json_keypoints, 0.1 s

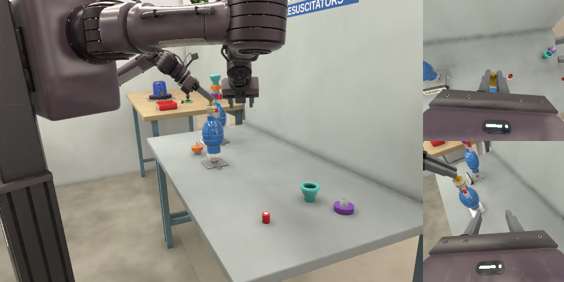R 535 -150 998, 58 51 -64, 66 -75 0, 54. L 578 52 998, 58 -46 -67, -63 -78 0, 14. Base. Camera -222 -836 1172, 64 72 -28, 73 -68 -6
{"right": {"points": [465.7, -210.7, 1074.9, 510.5, -122.1, 997.9, 559.4, -178.0, 997.9]}, "left": {"points": [508.8, 107.3, 1078.1, 567.8, 38.8, 997.5, 588.9, 65.0, 997.7]}, "base": [0.0, 0.0, 0.000]}

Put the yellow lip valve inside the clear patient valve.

{"right": {"points": [465.6, -210.6, 1075.0, 510.4, -122.0, 998.0, 559.3, -178.0, 998.0]}, "left": {"points": [508.5, 106.6, 1070.4, 568.3, 39.0, 989.7, 587.9, 63.6, 989.8]}}
